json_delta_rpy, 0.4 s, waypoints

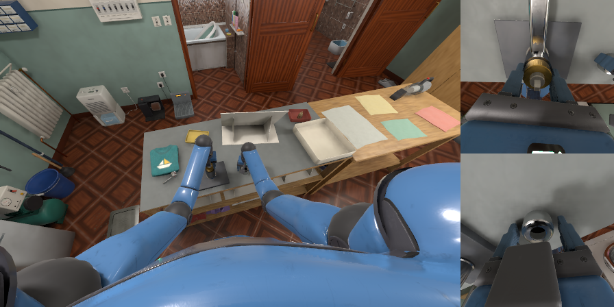R 546 -183 21, -1 0 -100, -31 -95 0, 75. L 546 36 124, 0 0 -100, -6 -100 0, 48. Base. Camera 100 -12 899, 55 -9 -83, -16 -99 0

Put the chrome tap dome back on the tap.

{"right": {"position": {"x": 0.0, "y": -0.1, "z": -4.8}, "rotation": {"roll": 0.0, "pitch": -0.1, "yaw": 0.0}}, "left": {"position": {"x": -0.2, "y": -0.1, "z": -0.3}, "rotation": {"roll": 0.0, "pitch": 0.0, "yaw": -5.2}, "grip": 0.40}, "base": {"forward": 0.1, "left": 0.0, "turn_left": 0.0}}
